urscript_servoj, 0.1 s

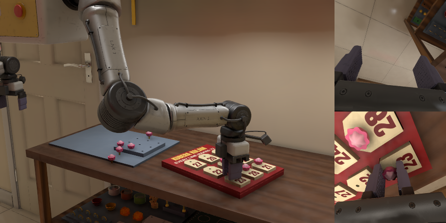R joints -31 27 37 95 38 -83 7, 165 -601 44, 1 0 -100, -61 -79 0, 23. L joints -37 19 22 131 28 -98 10, 180 398 117, 0 0 -100, 22 -98 0, 94. Torso joints 491. Camera -797 -981 499, 82 51 -26, 53 -85 -1
servoj([-0.5338, 0.4690, 0.6484, 1.6534, 0.6706, -1.4557, 0.1253]) # right
rq_move(192) # right
servoj([-0.6400, 0.3369, 0.3783, 2.2792, 0.4937, -1.7137, 0.1672]) # left
rq_move(0) # left
set_torso([0.491])

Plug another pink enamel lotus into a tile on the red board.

servoj([-0.5331, 0.4731, 0.6491, 1.6504, 0.6771, -1.4634, 0.1244]) # right
rq_move(151) # right
servoj([-0.6403, 0.3376, 0.3799, 2.2808, 0.4951, -1.7154, 0.1674]) # left
